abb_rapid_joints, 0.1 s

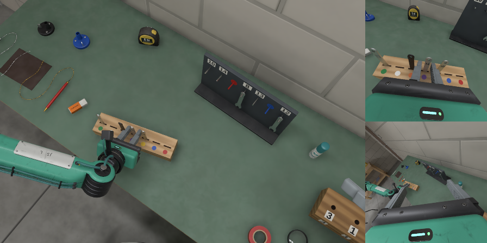R joints 35 46 -14 107 -90 72 -7, 625 -252 424, 41 76 -51, 71 -61 -34, 110. L joints 32 48 -83 110 -20 -73 -77, 533 264 67, 81 20 -54, 24 -97 -1, 24. Torso joints 819. Camera 352 -40 971, 30 21 -93, 57 -82 0
T_ROB_R: MoveAbsJ [34.6,45.9,-14.4,106.7,-90.1,71.9,-7.4], vmax, fine, tool0;
T_ROB_R: g_MoveTo 110.0;
T_ROB_L: MoveAbsJ [32.4,48.2,-83.5,109.6,-20.4,-73.2,-77.0], vmax, fine, tool0;
T_ROB_L: g_MoveTo 23.7;
Set_torso [818.9];

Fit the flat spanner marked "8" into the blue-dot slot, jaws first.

T_ROB_L: MoveAbsJ [32.6,48.6,-83.3,110.7,-20.1,-73.8,-77.5], vmax, fine, tool0;
